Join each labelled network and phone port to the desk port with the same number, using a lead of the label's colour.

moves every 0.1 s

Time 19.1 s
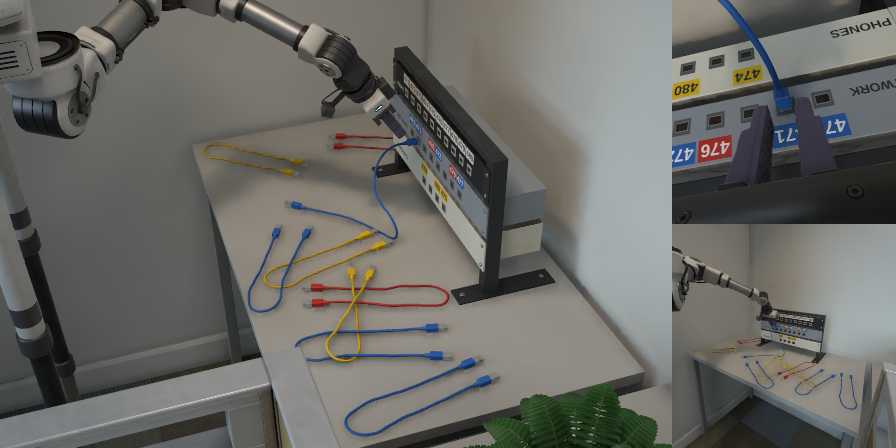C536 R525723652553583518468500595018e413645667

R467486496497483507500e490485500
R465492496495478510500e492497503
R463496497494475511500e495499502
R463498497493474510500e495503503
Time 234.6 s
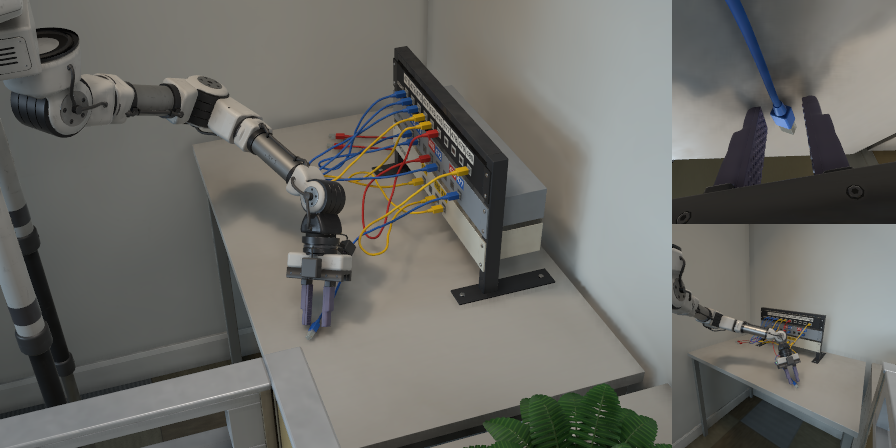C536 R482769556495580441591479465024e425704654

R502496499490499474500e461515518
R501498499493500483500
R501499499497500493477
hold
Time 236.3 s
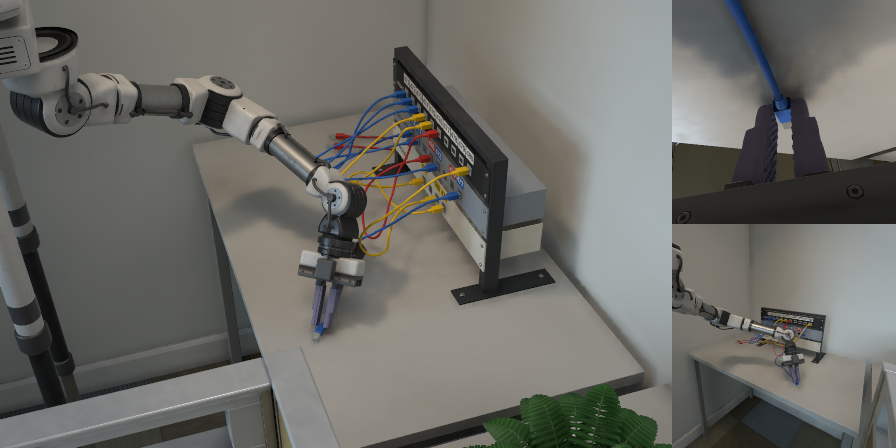C536 R484768554478581446593501464012e433702647

R503506499
R503503499
hold
hold
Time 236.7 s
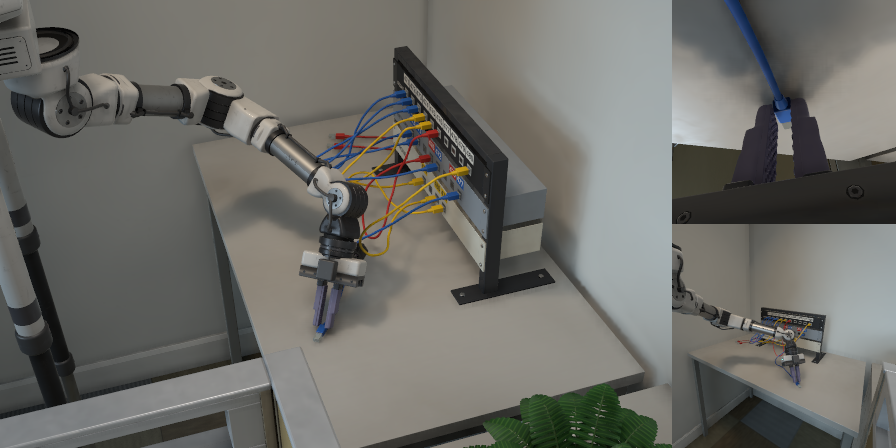C536 R485768554479582447593501464012e434702647

hold
R493492501500495499500
R483482504500490499500
R471480508500483499500
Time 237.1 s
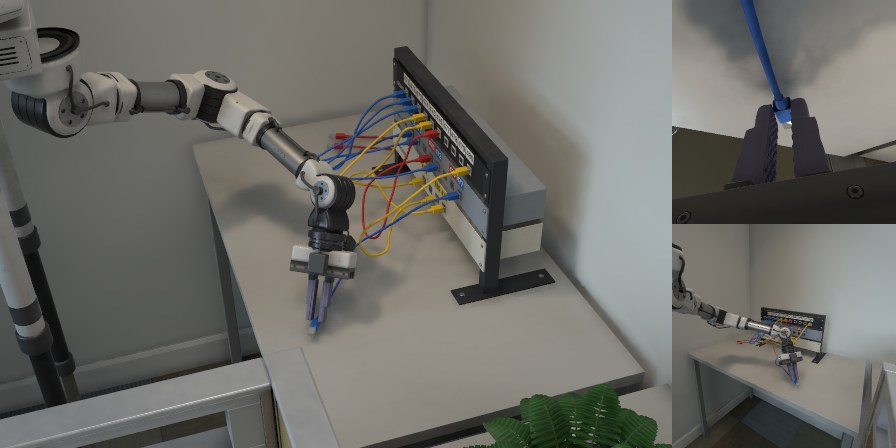C536 R480764555485582445596500473012e430700651

R464484512500477500500e459489537
R470482516499473500500e456487535
R483476520499472501500e459485530
R497470524499472501500e464484524
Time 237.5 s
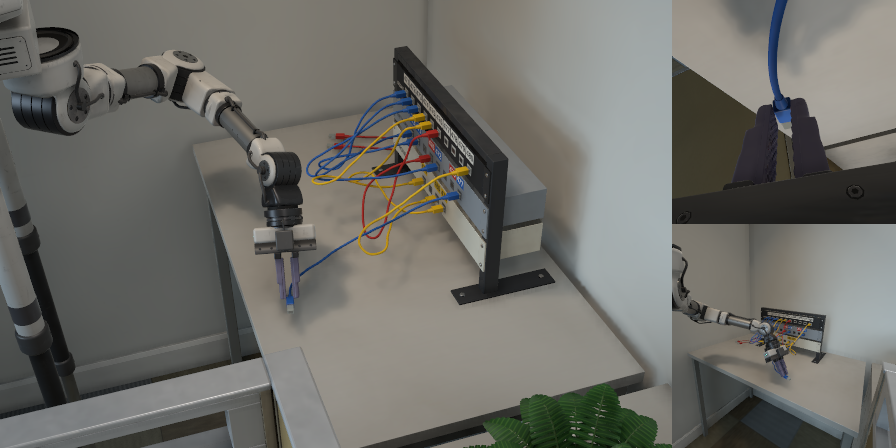C536 R470756563507582443599500512012e413695666

R505467526499472501500
R509465527500472501500
R510465527500472500500
R510465528500472500500
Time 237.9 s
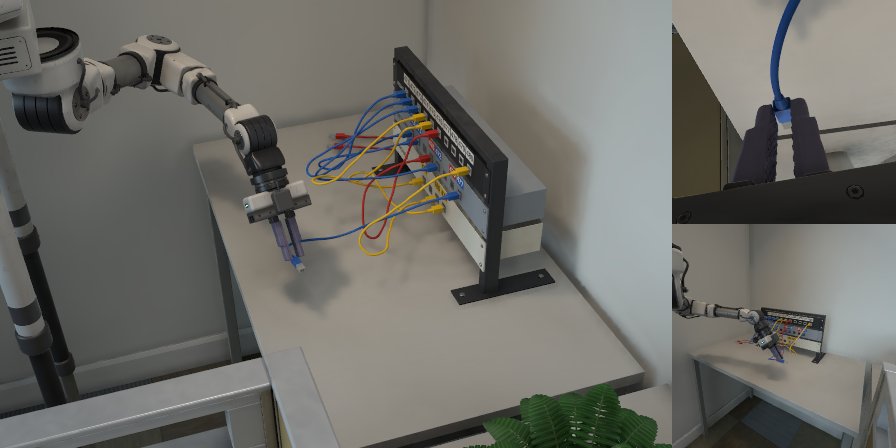C536 R473741574529582451587499550012e401689673

R509465528500471500500
R510465528500471501500
R512466528500472501500e491488505
R517467529500472501500e499487503
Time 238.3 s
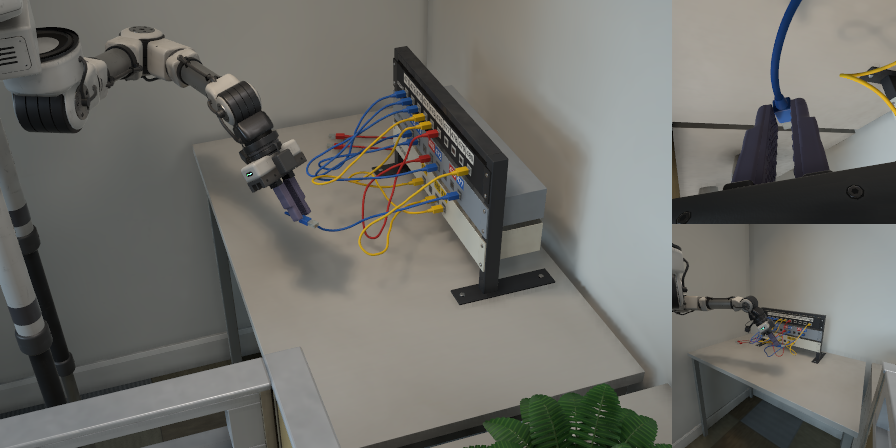C536 R478727586546582466560500580012e394685675

R523468530500472500500e506485501
R533471532500472500500e515484499
R542473533500473500500e523484496
R550477532500475500500e529486493
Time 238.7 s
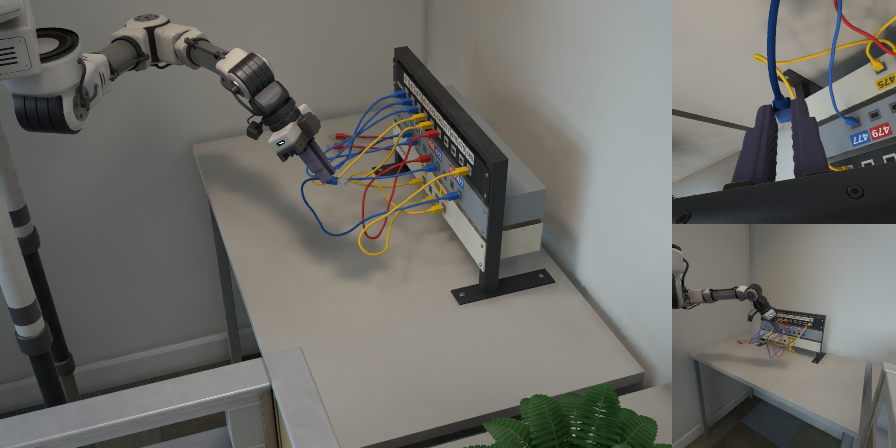C536 R492714599556582486524500597012e399679675

R553480530500477500500e533485490
R555484529500479500500e534485488
R555486527500481500500e537487484
R551491524500483500500e533491484
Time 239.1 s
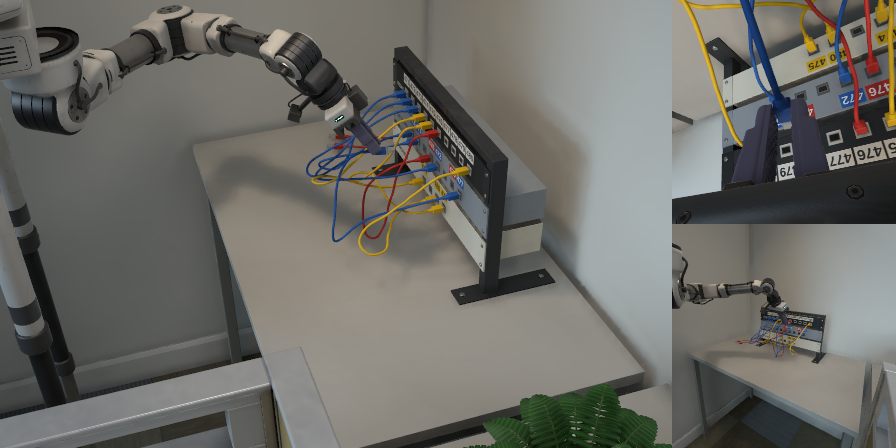C536 R515707610557582503495500600012e413673670

R546497521501485500500e530493484
R539501517501487500500e527495484
R533506513500489500500e523500485
R529508510500490500500e520502486
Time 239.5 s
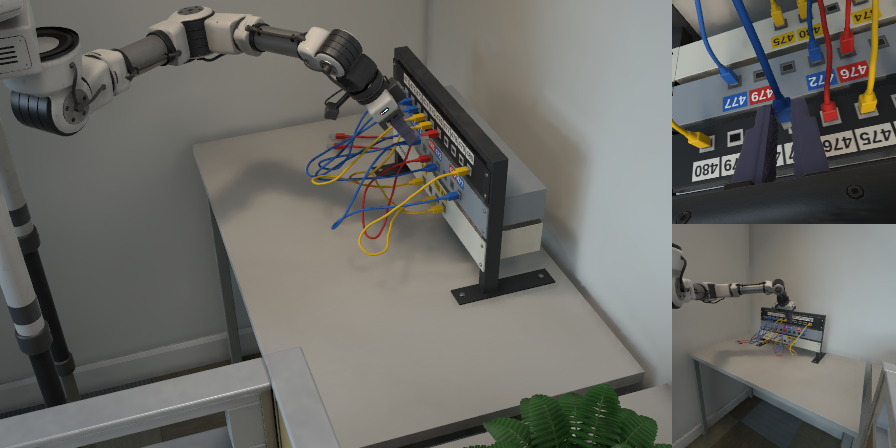C536 R531707617555582513477500597012e425671664

R524509508501492500500e518500487
R515507505501495500500
hold
R500500501
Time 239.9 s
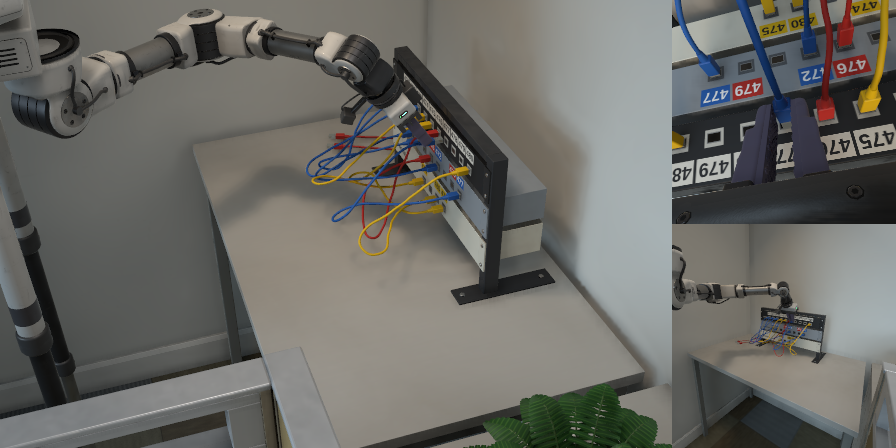C536 R536709619555582517470500596012e430671660

hold
hold
hold
hold
R500501500
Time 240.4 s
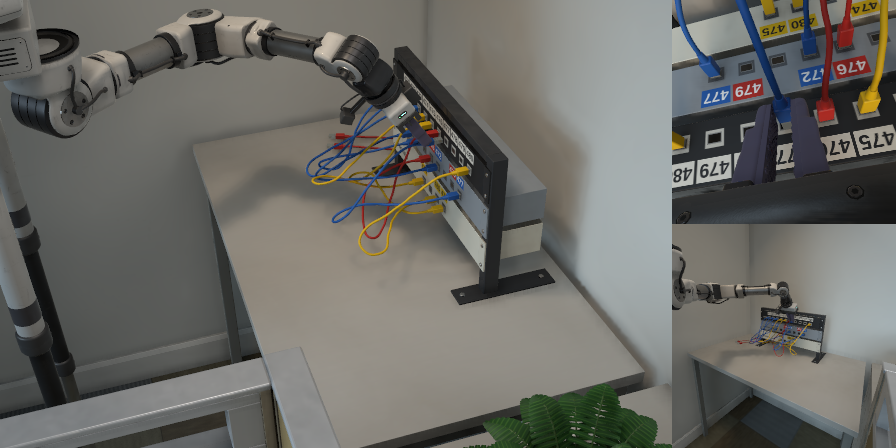C536 R536710619555582517471500596012e430671660

R501501500
hold
hold
hold
R502501499
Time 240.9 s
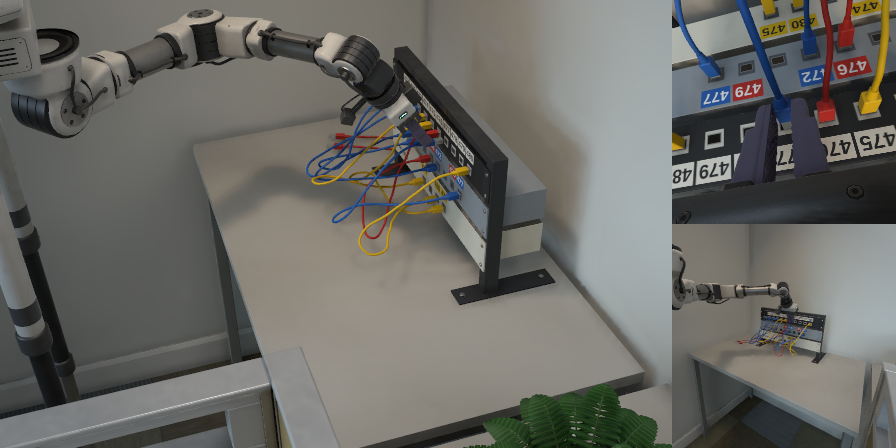C536 R536710619555582517471500596012e430671660

R504502498
R506503499
R507502501
R508501502500500499500
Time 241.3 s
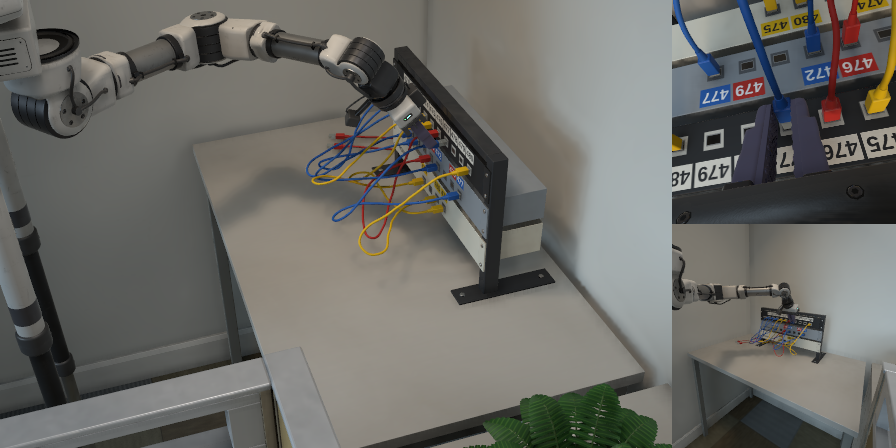C536 R538711619554582517470500596012e431672659

R508500502
R506500502
hold
hold
hold
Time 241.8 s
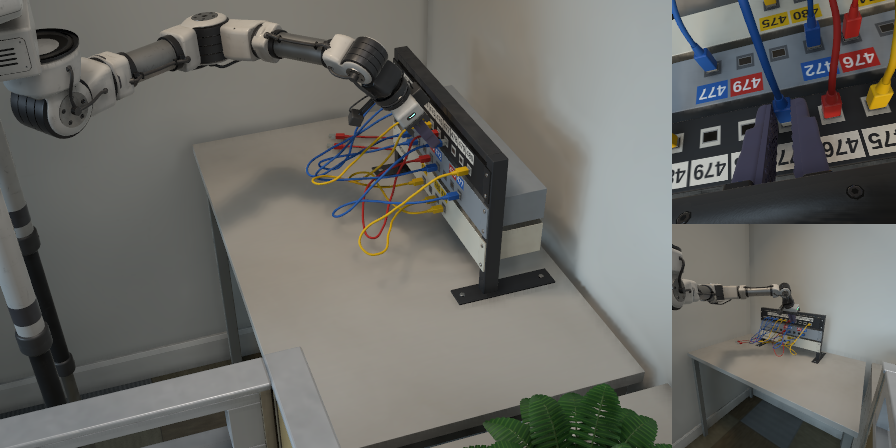C536 R540711619555582517471500596012e432672658

R505500502
R509500503501500498500
R511500503
R510500503
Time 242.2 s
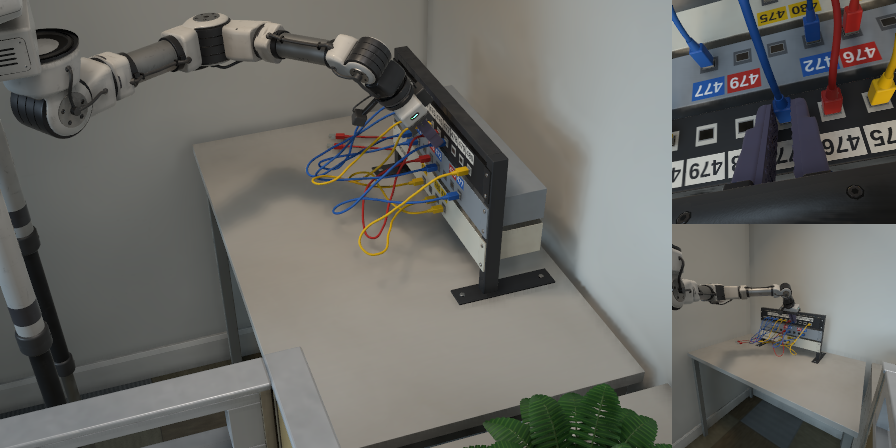C536 R541711619555582517471499596012e433672657

R509500503500500498500
hold
R509500504
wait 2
R504500502500500498500
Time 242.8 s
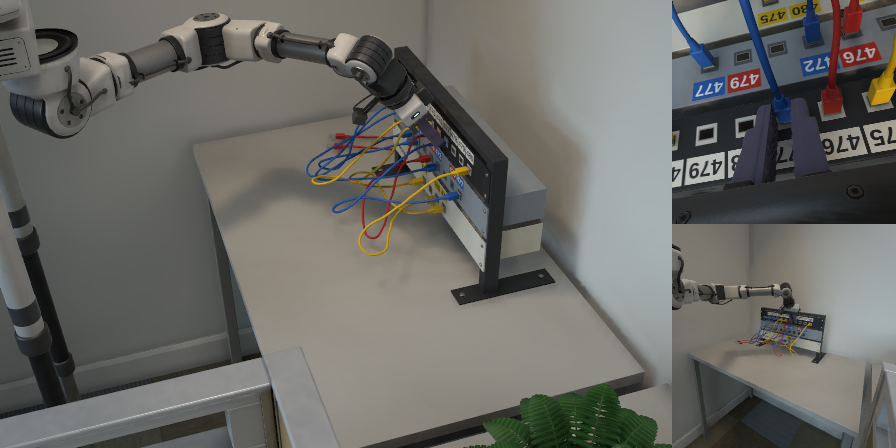C536 R541711619554582517471500596012e433672657

R500500500
R499500500500500499500
hold
hold
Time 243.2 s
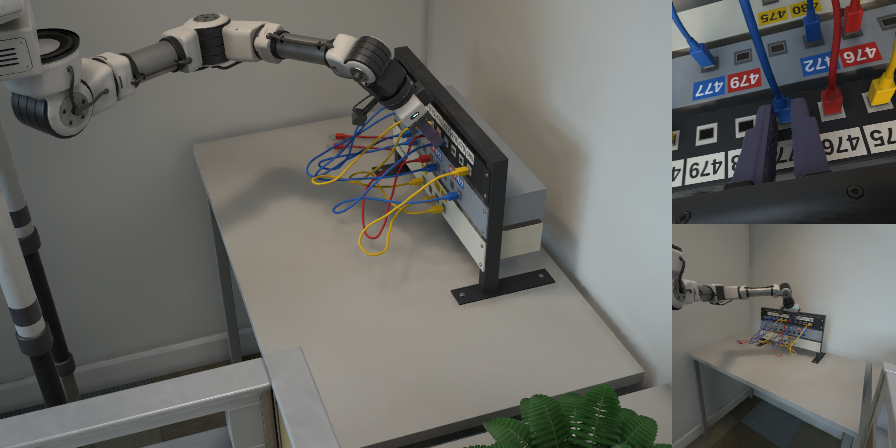C536 R541711619555582517471500596012e433673657

hold
hold
hold
R498499500
hold
hold
R498499500500500500512
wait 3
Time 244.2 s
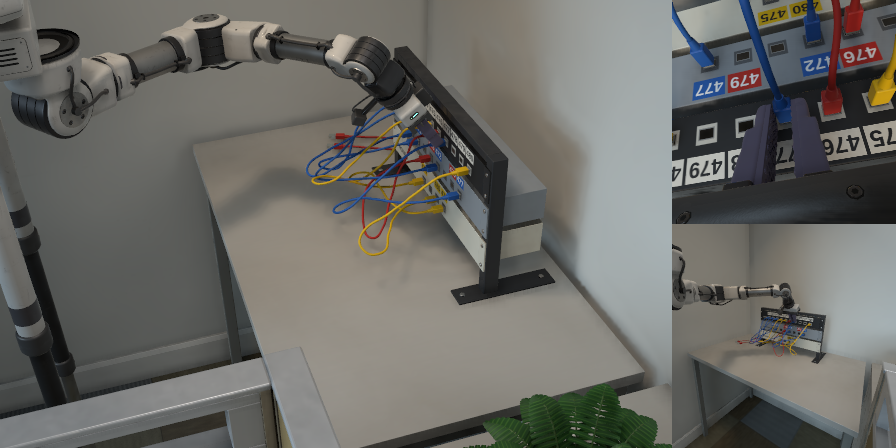C536 R541711619555582517471500596019e432673658

R499499500
hold
R499499500e499495501
R492489498500499500500
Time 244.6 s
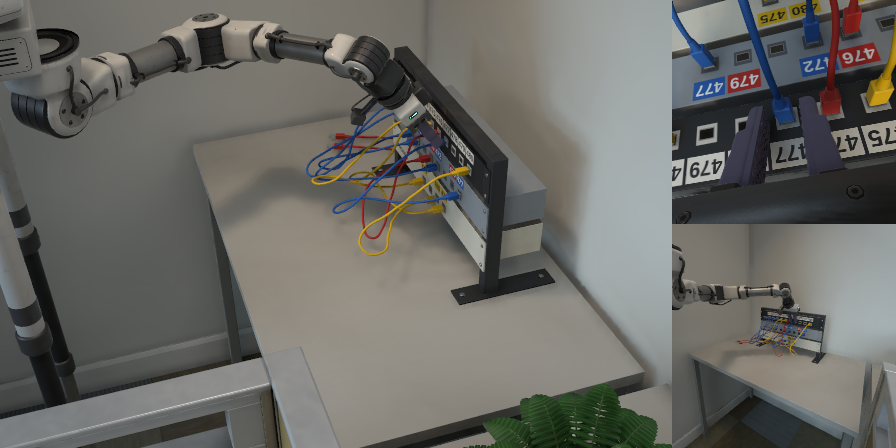C536 R541710619555582517471500596024e432672658

R483479498500497501504
R474477503500492501500
R467480511500487501500
R460485519499480502500
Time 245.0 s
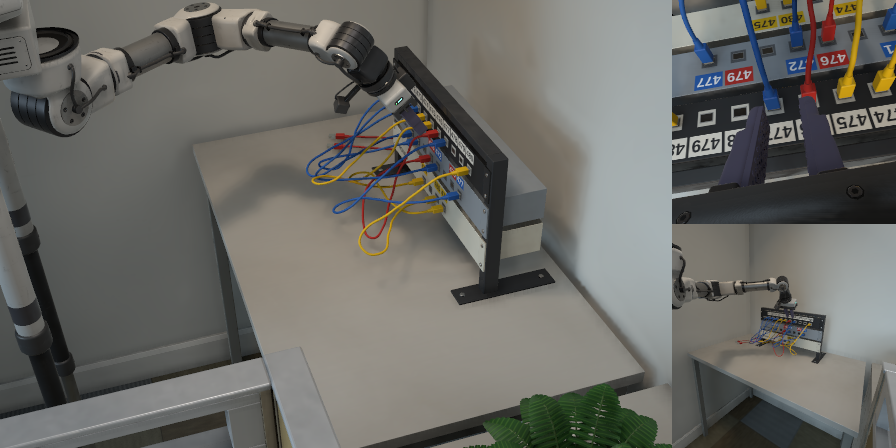C536 R531702621552582522461500592024e428668661

R455488526498474503500
R453491530498471503500e482487512
R453492531498470503500e482488511
R456494532498470503500e480483511
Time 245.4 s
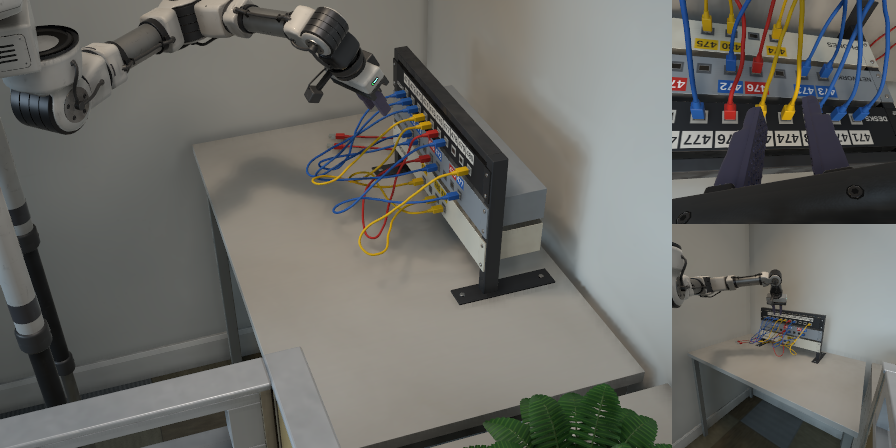C536 R512698632538584538429500571028e420663666

R460497533497470503500e477471510
R464500536497470503500e476458507
R467502537497469502500e478465505
R472506539497470502500e482475503
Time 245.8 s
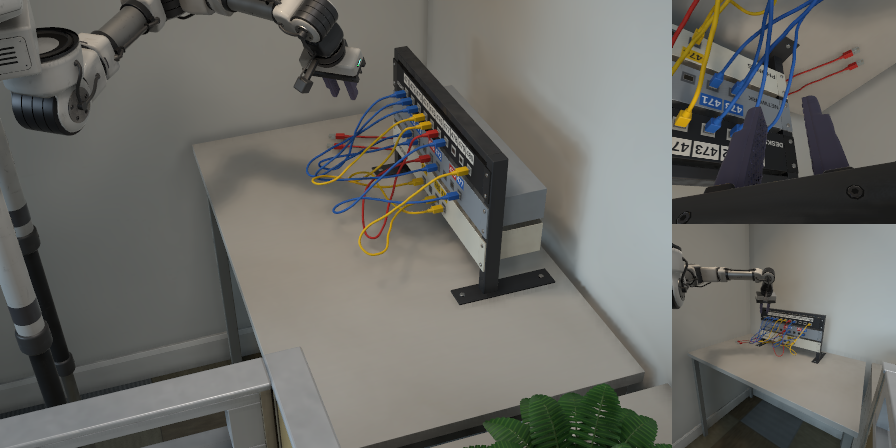C536 R496697646518587546406501535028e411650670

R476509540497470501500e486483502
R479510541497470501500e489493503
R481510541497471500500e490503505
R481511541497471500500e490500504
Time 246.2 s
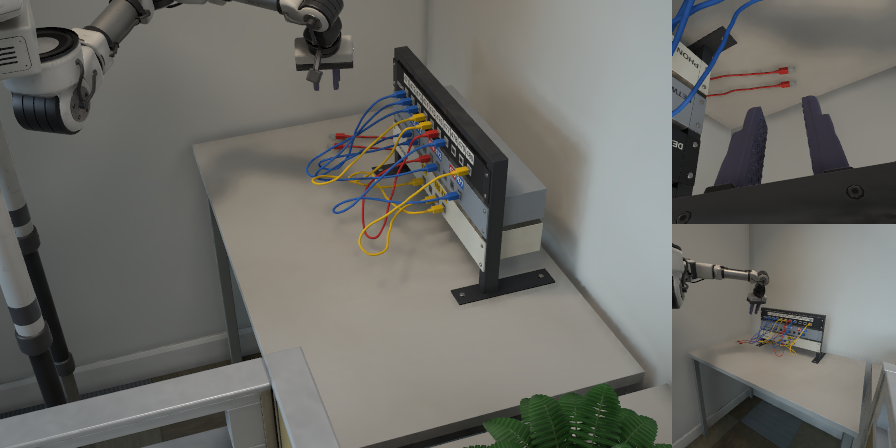C536 R487701663497589545400501493028e406647671

R481511541497471500500e490494502
R481511541497471500500e490499503
R481511541497471499500e493506504
R482515540498471499500
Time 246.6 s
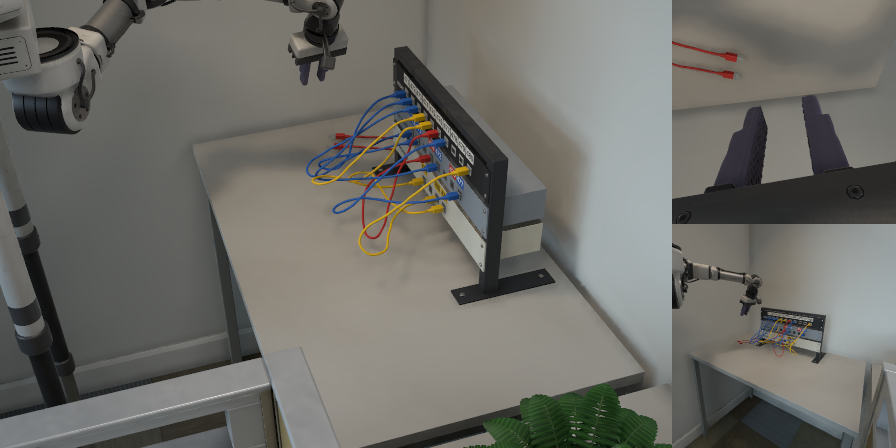C536 R479706680480591536412500452028e402647673

R485519538498471498500
R488523533498473498500
R491527529499476499500
R495529524499479499500e506519501
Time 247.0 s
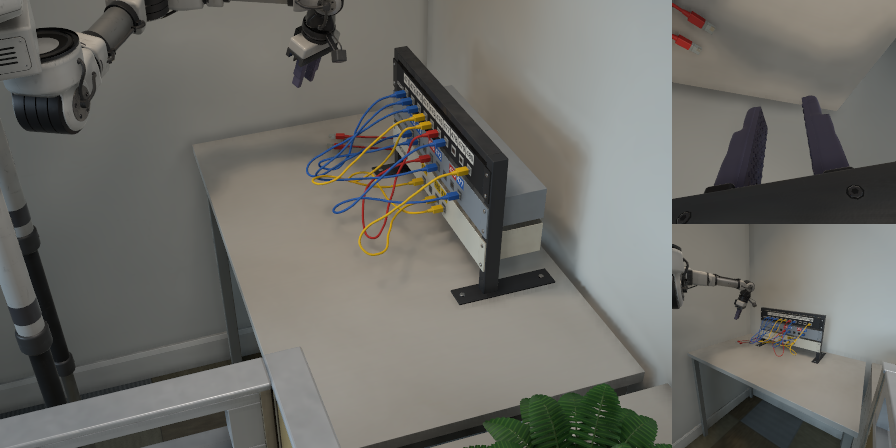C536 R474715694471593524437500422028e401655674

R498531521499482498500e508517500
R500533518500483498500
R501536516500484499500
R503538514499484499500
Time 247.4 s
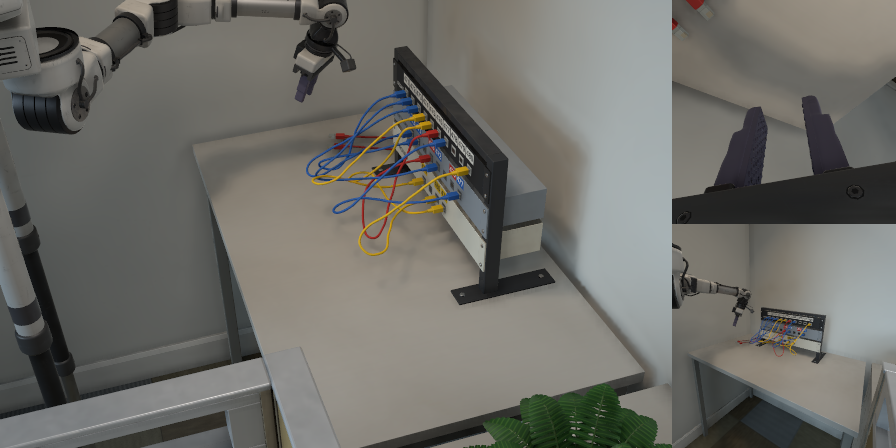C536 R474728702468593514459500409028e405664674

R503539514500485498500
R504539513500486498500
R504537512500486498500e517521492
R504534511500487499500
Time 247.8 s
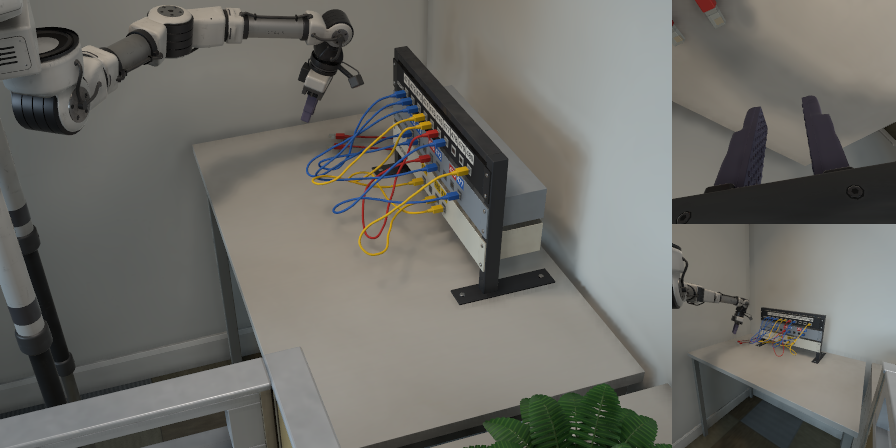C536 R475745708467594506480499402028e412674671

R503528510501490499500
R502518506501494499500
hold
hold
